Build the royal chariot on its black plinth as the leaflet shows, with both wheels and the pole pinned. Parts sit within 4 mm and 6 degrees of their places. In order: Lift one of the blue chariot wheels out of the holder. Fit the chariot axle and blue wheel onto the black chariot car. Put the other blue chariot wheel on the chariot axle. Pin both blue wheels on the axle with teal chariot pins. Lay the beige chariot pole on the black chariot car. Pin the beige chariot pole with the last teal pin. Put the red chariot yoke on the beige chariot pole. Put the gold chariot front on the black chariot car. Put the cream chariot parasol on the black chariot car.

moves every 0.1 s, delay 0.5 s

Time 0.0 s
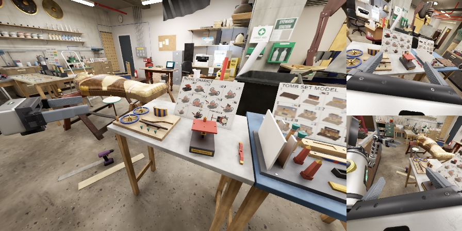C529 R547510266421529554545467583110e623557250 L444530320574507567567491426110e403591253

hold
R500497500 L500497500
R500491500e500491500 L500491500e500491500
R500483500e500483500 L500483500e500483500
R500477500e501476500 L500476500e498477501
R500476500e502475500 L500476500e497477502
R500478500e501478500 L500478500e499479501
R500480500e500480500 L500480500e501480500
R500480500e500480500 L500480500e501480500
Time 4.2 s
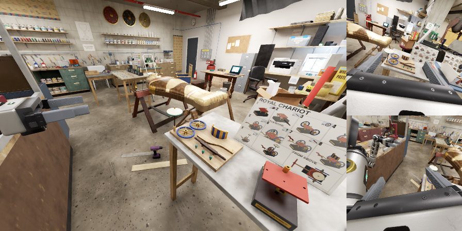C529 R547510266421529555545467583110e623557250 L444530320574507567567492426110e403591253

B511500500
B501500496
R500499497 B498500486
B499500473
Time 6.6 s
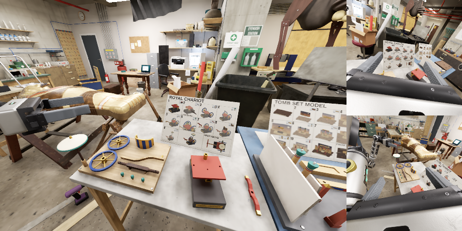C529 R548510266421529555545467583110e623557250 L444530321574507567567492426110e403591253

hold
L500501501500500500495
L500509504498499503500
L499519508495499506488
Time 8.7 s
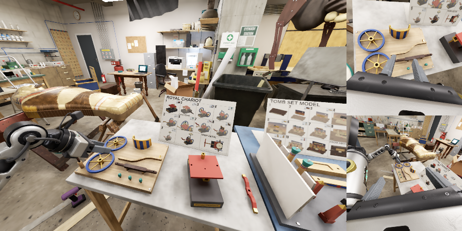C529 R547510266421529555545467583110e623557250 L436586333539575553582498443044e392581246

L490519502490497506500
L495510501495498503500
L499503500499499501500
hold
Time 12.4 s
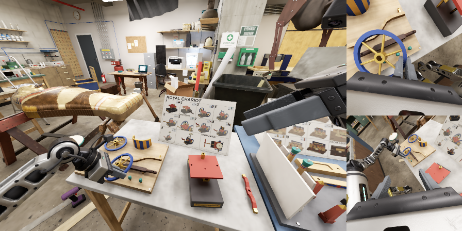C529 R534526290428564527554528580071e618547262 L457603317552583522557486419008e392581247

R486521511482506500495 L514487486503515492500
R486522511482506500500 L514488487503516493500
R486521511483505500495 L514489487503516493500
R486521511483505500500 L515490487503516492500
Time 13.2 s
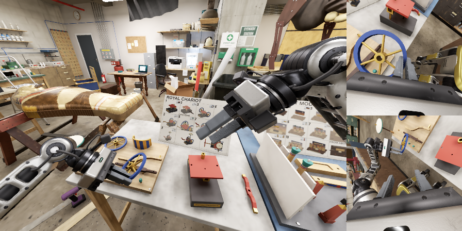C529 R522544300431572500565562545051e608550272 L470592304575566500510488401008e394583247

R486521512482505501495 L513492489502516493500
R486521512482505501500 L511494491502513494500
R486521512483505501493 L509495493502510495500
R485521512483504502500 L505497496501506497500
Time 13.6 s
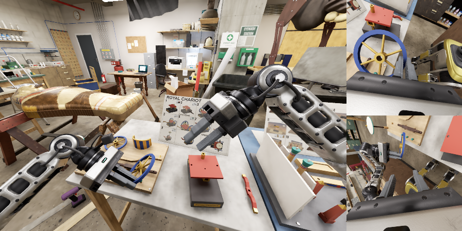C529 R516553305430570485567571522042e602555276 L476588299580558484485493401008e396584251

R486521512483504502500
R488518510485504501500
R490514508489503501500
R494508504494502501500
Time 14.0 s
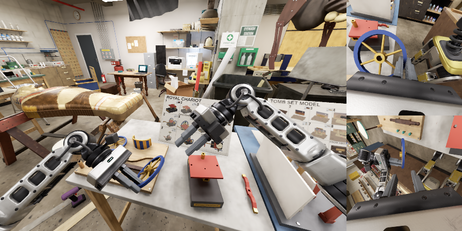C529 R509563310428563472566575497030e594559278 L482585294580551469464499407008e400587257

hold
R500500500
hold
R500501500
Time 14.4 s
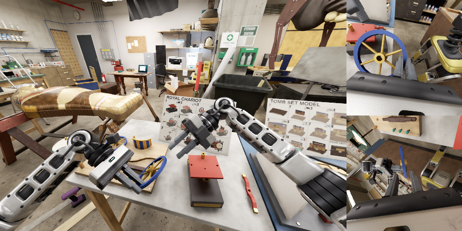C529 R503571315425554462564573475030e587563281 L482584294580550466461500408008e402587258

R495504498500500500500
R490507495499500500500
R487508494
R487509494
R489508494
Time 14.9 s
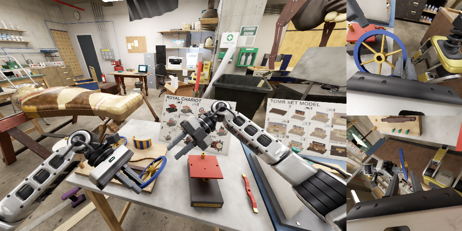C529 R502572316424552461563572472030e585564281 L482584294580550466461500408008e401587258

R491506495
R494503497
hold
hold
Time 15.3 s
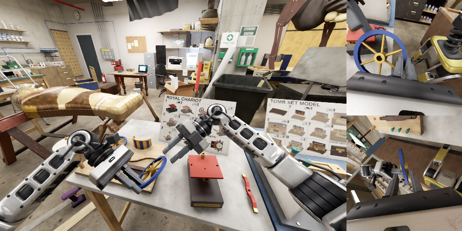C529 R498575314424551461563572472030e583566281 L482584294580550466461500408008e401587258

R500500500500500500470
hold
hold
hold
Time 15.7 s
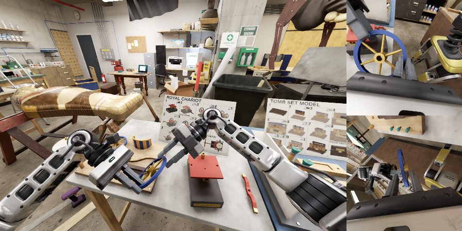C529 R495577312424552461563572472030e582568280 L482584294580550466461500408008e401587258

hold
hold
L500500500500500500517
hold
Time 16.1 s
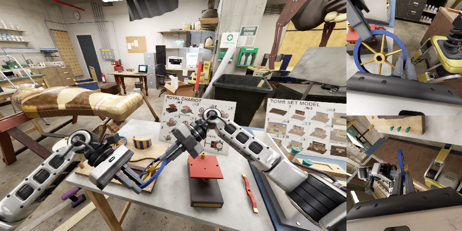C529 R495578312424552461563572472007e582568280 L482584294580550466461500408008e401587258

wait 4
L496498502
L490494505
L483489508e496494503
L476486511e494492504
L471491518502499503500
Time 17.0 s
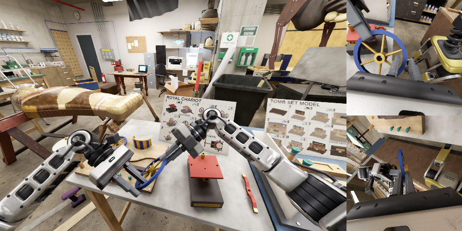C529 R495578312424552461563572472007e582568280 L482584294580550466461500408025e401587258

L469501527505497508500
R504498501501501499500 L469511534507495511500e483474508
R511495503502501497500 L469518537509495513500e484474508
R521489505505502493500 L470524539510494515500
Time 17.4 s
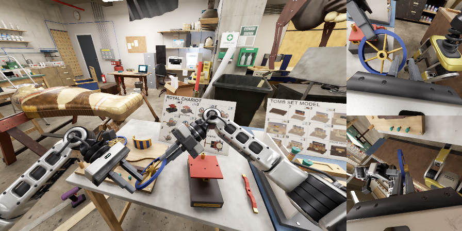C529 R495578312424552461563572472007e582568280 L478582296580550466461500408025e400586259

R531484508507503489500 L471528539510494515500
R537482510509503487500 L472529537511494515500
R539482510510503487500 L473529535511494515500
R538485509510503487500 L473529532510494515500
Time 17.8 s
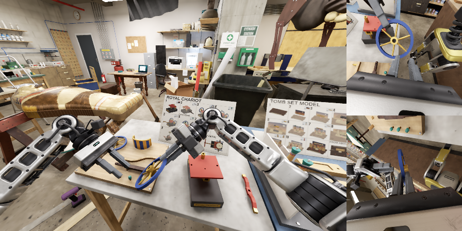C529 R495577312424552461564572472007e582568280 L465582307576560473465502406025e395578262

R536488509510502487500 L472529528510494515500
R535490509511502487500 L474525523510494513500
R534492508511501487500e514484495 L479520517508495511500
R533494507511501487500e512487495 L486514511505497508500
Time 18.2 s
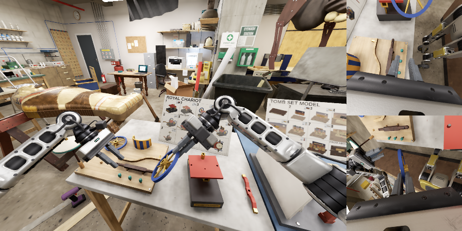C529 R508571315431566470573564476007e590559280 L452593323562578489471509405025e392573265

R532496507511501486500
R532498507511501486500 L499501501501500501500
R531499507512500487500
R531502506512500488500
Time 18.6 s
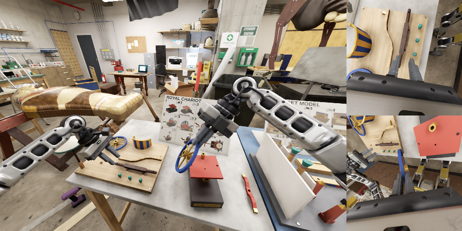C529 R524566320445582485583553482007e599549279 L440605335544589506477518404025e392571266

R531504506512500488500
R530505506512500488500
R529506505513500488500
R528509505513500488500
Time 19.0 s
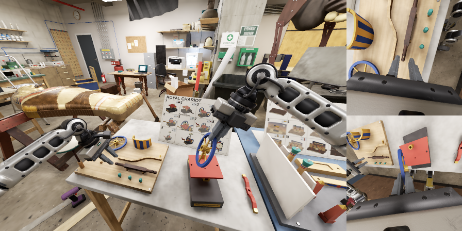C529 R538564323463593501592537489007e604544276 L436608338538592511478521405025e391571266

R527511505513500488500
R525510503511500489500
R520508502509500491500
R513505502507500494500
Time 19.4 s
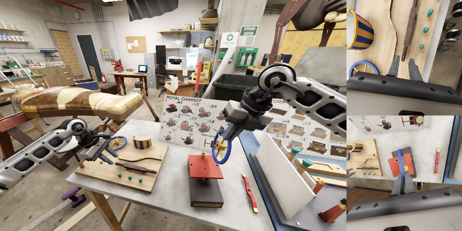C529 R552565326480596519598521494007e611541271 L436608338538592511478521405025e391571265

R506502501
hold
hold
L503508501
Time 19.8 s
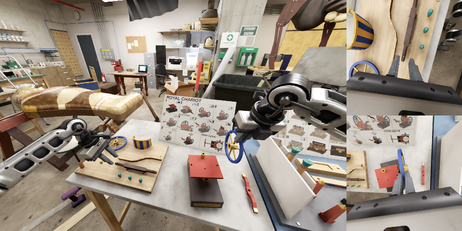C529 R564569328497593537600504497007e617542264 L436608338538592511478521405025e391571265

L506515502500499500500
L507518502
L507517502
L506515502
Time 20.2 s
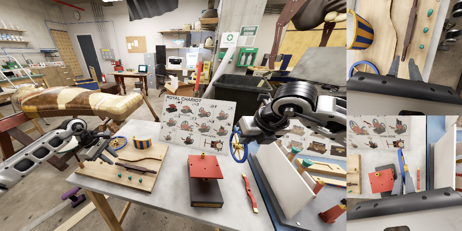C529 R567570328502590543600499497007e619543261 L436608338538592511478521405025e391571265

L505512502
L503507501
L501502500
hold
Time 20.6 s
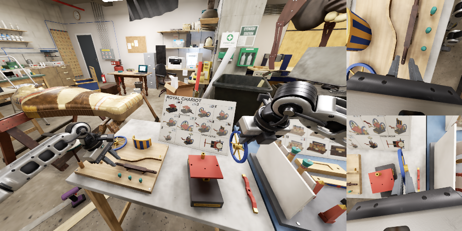C529 R567570328502590543600499497007e619543261 L438613339538592511479521405025e393573266

L500500500500500500476
hold
hold
hold
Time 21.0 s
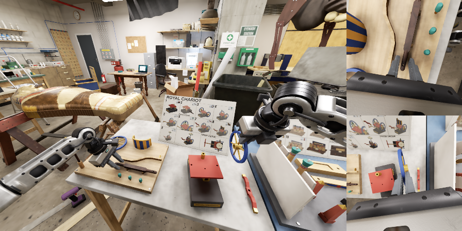C529 R567570328502590543600499497007e619543261 L440619340538592511478521405025e395576266

hold
hold
R500506500 L500491500
R500511500 L502482500
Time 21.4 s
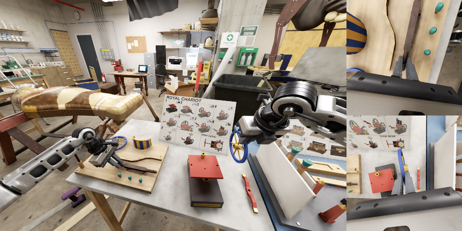C529 R567570328502590543600499497007e619543261 L440619340538592511478521405011e395576266

R500514500 L511479500499499500500e504500508
R499515501 L524481499497497500500
R499517501 L539484497497494500500
R500516500 L548486495499492500500
R500514500 L548486493502490500500
R500513500 L543485492503489500500e519512510
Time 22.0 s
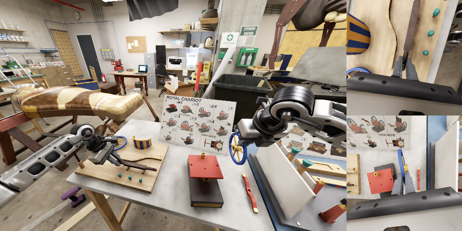C529 R567574328502590543600499497007e619544261 L441614340537592511479520404011e394574267

R500512500 L534494494502493499500
R500512499 L524503497
R500512500 L513505499
R499512500
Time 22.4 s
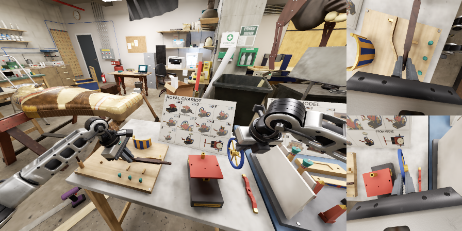C529 R567580328502590543600499497007e619547260 L459607338536592513488518402011e400577273

R500512500 L500500500501500500500
R500512500
R500511500
R500509500
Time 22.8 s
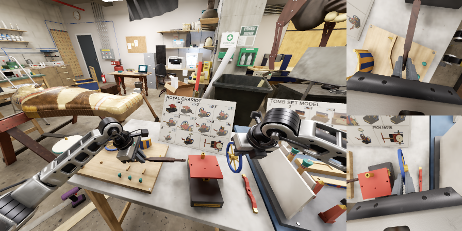C529 R567586328502590543600499497007e620549259 L472605336535592518497521402011e407582277

R500505500
hold
hold
hold
